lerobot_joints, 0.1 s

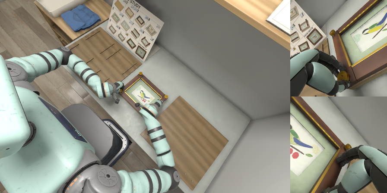R joints 34 45 -53 114 43 -92 96, 448 -163 49, 1 0 -100, 100 -4 1, 62, tips 13 2 104, 20 77 105, 5 77 105. L joints 48 34 -75 119 56 -123 142, 372 73 53, 0 -1 -100, -98 -21 0, 16, tips 13 -25 104, 21 -53 105, 5 -54 105. Torso joints 300. Base. Camera 183 -228 871, 31 18 -93, 68 -73 8
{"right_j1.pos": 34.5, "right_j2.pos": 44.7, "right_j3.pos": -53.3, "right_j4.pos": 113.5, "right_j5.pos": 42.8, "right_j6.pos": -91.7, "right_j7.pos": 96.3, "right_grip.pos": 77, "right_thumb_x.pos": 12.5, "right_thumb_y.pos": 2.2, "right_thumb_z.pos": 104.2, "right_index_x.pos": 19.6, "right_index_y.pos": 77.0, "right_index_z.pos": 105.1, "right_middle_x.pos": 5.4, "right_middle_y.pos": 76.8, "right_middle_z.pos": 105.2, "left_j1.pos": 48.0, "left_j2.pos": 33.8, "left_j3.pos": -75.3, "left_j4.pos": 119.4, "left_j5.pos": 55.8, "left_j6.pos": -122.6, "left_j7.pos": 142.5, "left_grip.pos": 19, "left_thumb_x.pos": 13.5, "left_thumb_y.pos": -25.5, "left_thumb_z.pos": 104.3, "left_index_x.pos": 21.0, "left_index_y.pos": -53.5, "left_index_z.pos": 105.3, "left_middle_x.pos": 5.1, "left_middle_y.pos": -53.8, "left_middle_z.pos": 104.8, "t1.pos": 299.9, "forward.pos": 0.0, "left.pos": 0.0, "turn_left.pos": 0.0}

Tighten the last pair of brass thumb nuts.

{"right_j1.pos": 34.5, "right_j2.pos": 44.4, "right_j3.pos": -53.6, "right_j4.pos": 112.2, "right_j5.pos": 42.8, "right_j6.pos": -90.6, "right_j7.pos": 95.9, "right_grip.pos": 77, "right_thumb_x.pos": 14.2, "right_thumb_y.pos": 4.6, "right_thumb_z.pos": 104.7, "right_index_x.pos": 19.6, "right_index_y.pos": 77.0, "right_index_z.pos": 105.1, "right_middle_x.pos": 6.1, "right_middle_y.pos": 79.8, "right_middle_z.pos": 107.0, "left_j1.pos": 49.8, "left_j2.pos": 36.3, "left_j3.pos": -77.1, "left_j4.pos": 120.4, "left_j5.pos": 52.5, "left_j6.pos": -114.9, "left_j7.pos": 135.2, "left_grip.pos": 1, "left_thumb_x.pos": 15.4, "left_thumb_y.pos": -50.5, "left_thumb_z.pos": 93.4, "left_index_x.pos": 18.0, "left_index_y.pos": -40.5, "left_index_z.pos": 100.3, "left_middle_x.pos": 4.7, "left_middle_y.pos": -42.8, "left_middle_z.pos": 99.9, "t1.pos": 299.5, "forward.pos": 0.0, "left.pos": 0.0, "turn_left.pos": 0.0}
